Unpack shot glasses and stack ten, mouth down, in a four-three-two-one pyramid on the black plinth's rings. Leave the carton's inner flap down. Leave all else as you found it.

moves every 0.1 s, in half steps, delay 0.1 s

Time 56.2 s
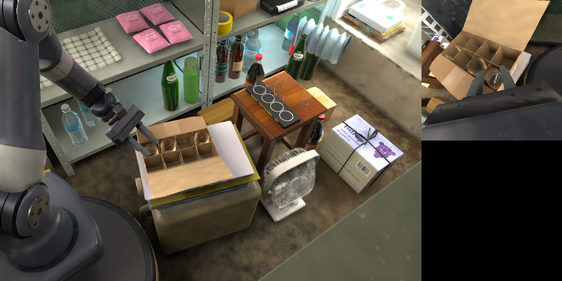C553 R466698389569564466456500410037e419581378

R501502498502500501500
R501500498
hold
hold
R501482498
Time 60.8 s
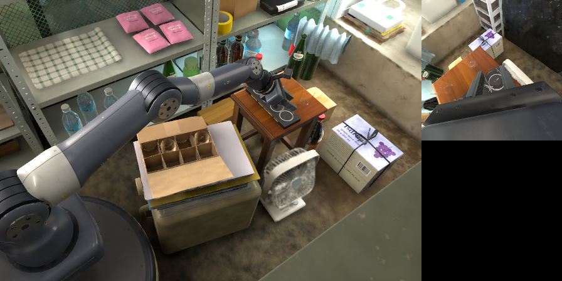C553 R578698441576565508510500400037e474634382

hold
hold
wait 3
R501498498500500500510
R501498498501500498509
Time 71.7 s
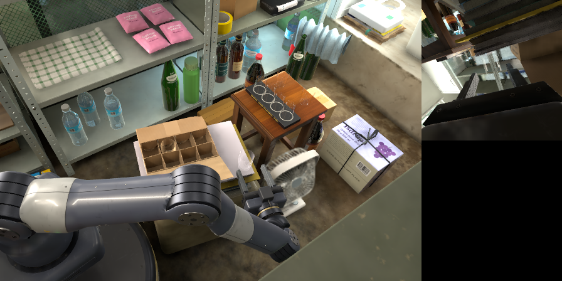C553 R538704378477501597403499477066e498637321

hold
hold
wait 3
R497498501
hold
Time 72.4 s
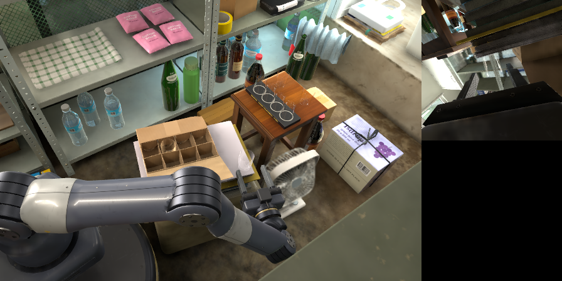C553 R538704378477500597403500477066e498638321

hold
hold
R496498513
R492498529
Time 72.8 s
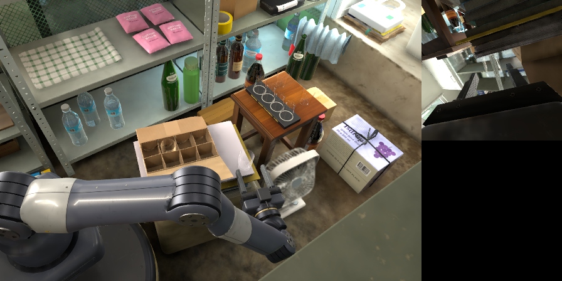C553 R538704380477500597403500477066e498637322

R490498537
R489498540
R490498537
R492498531
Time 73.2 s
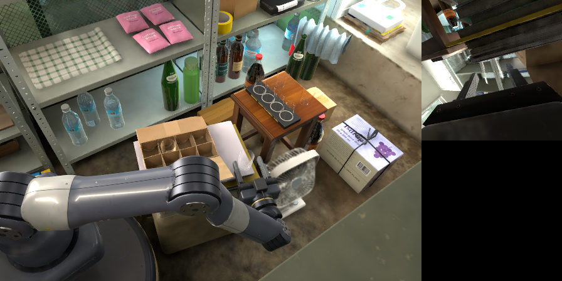C553 R536704387477500597403500477066e498636326

R494498519
hold
hold
R501498498500500500473
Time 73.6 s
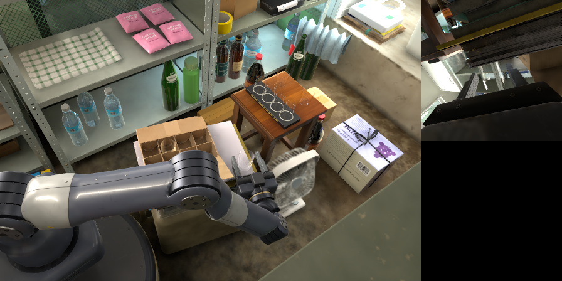C553 R535704390477500597403500477066e497636329

hold
hold
hold
hold
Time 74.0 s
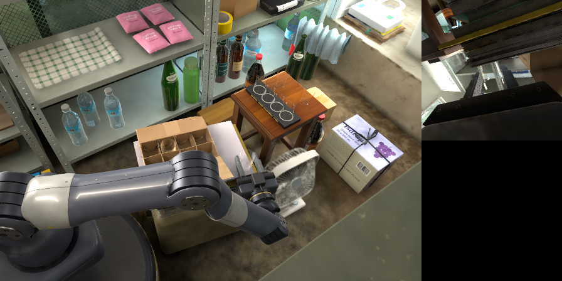C553 R535704390477500597403500477044e497636329

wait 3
R504482501
R511462504
R517434506
R520414509
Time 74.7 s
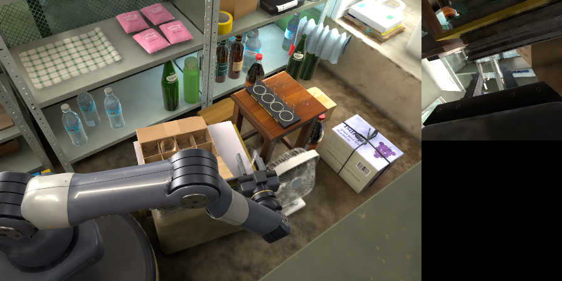C553 R537701391477500597403499477044e497633329

R519410519
R515416537
R506442571498502512500
R498466601497506528500
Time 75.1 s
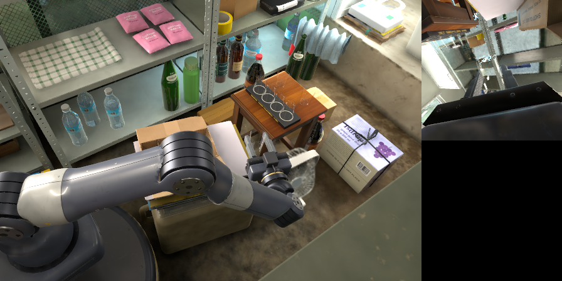C553 R541681397478500597403499478044e493621334

R496482602494512555500
R499492584490518581500
R504496571490520594500
R506496559494518593500
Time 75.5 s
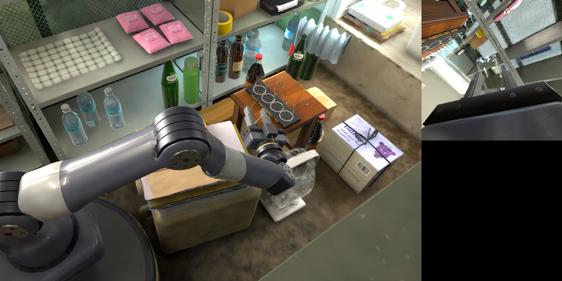C553 R541678416486498599409460486044e490619343

R508496553499516597500
R509496547501516597500
R511496544504514596500
R511496544508514597500
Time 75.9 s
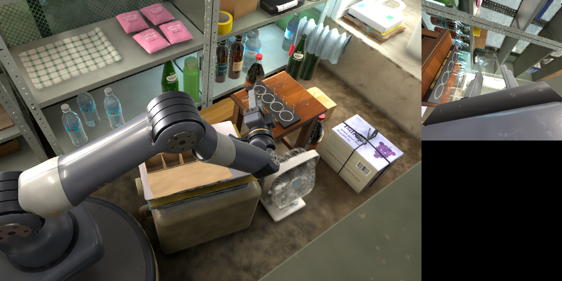C553 R543677429504495600465406497044e487617351

R513498542511512599500
R516498541514512597500
R518502540514512596500
R517506537517512594500
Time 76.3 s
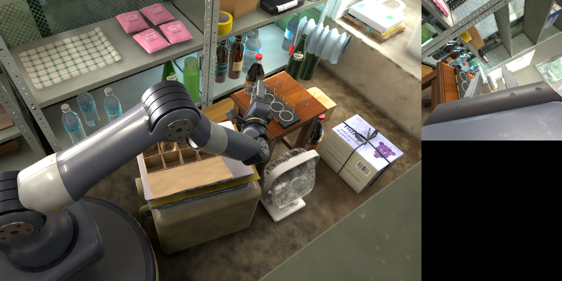C553 R546678437516494598529405489044e485617356

R518510540521512596500
R518516542521510594500
R521526545522510592500
R521532549523512588500
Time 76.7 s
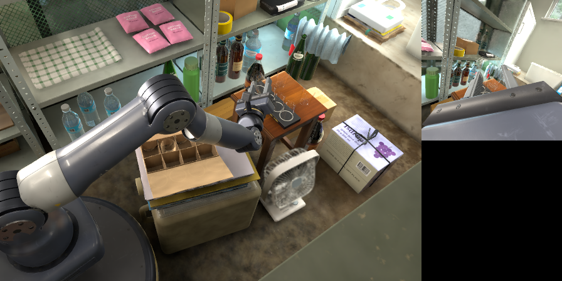C553 R550681447530497595586457472044e482621364

R517534544518510565500
R513530532512506540500
R508518515505502516500
hold
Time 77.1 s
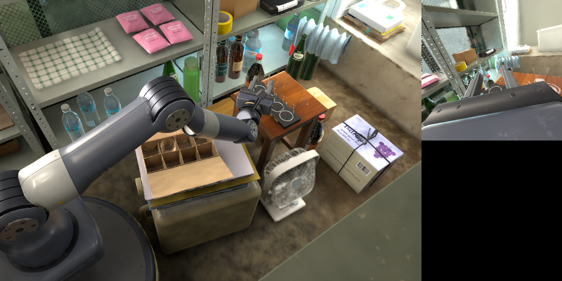C553 R554688456537499593593498463044e482627369

R498498499500500500500
hold
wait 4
R501498498
hold
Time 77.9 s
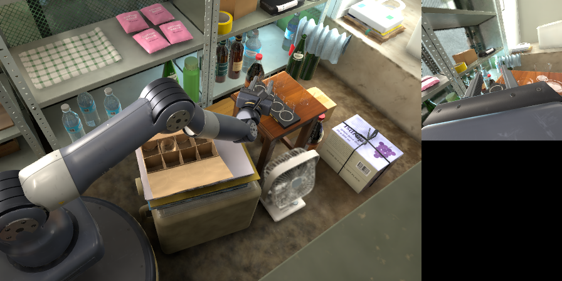C553 R554689456537500593593500463044e482628369

R501498498
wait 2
R505498510
R511498523
R516500533
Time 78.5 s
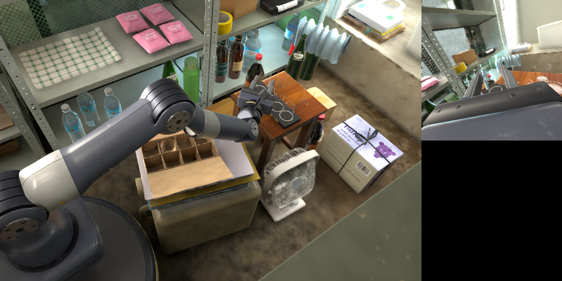C553 R555689458537500593593500463044e482629369

R519504538
R518510534
R515510524
R507506511
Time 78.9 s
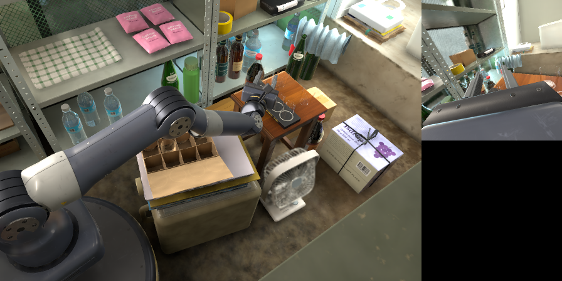C553 R559691465537500593593500463044e482637372

hold
hold
hold
R500498500
R500502500
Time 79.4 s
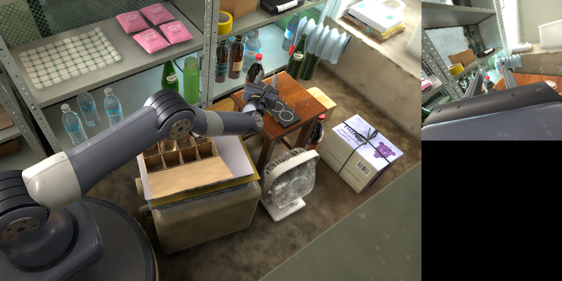C553 R560691466537500593593500463044e482639373

R500506500
R500506500
R500502500
R498502499
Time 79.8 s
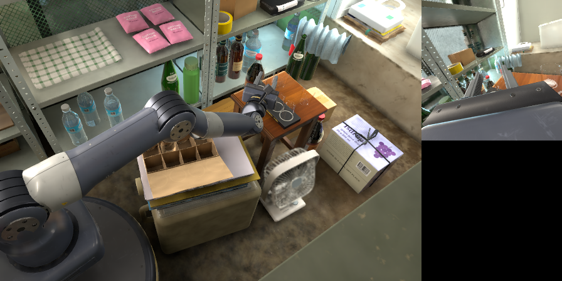C553 R560693466537500593593500463044e482641373

R498504499
R498504499
R500504500
R501504498
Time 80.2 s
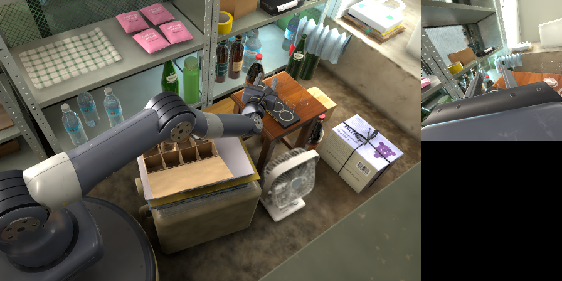C553 R560694466537500593593500463044e482642373

R501504498
R499504497
R498506499
R500498500
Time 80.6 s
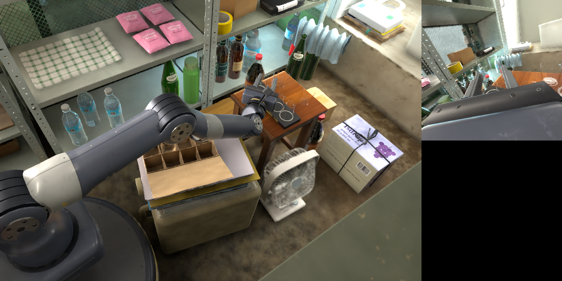C553 R560695466537499593593500463044e483643373

hold
hold
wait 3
R498498499500500500512
hold
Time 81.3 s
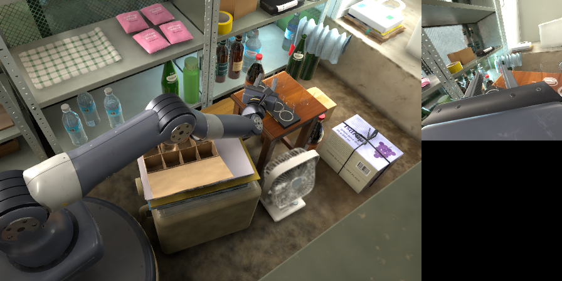C553 R560695466537500593593500463044e483643373

hold
hold
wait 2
R499498497500500500483
hold
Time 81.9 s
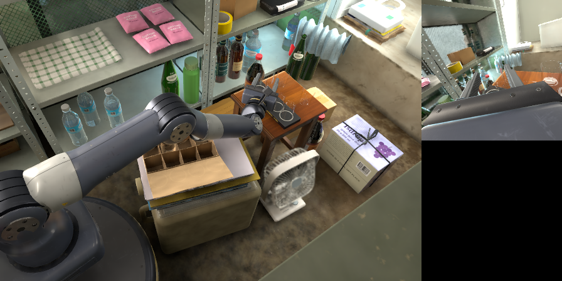C553 R560695466537500593593500463056e482643373

hold
hold
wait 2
R501490504
R503486509
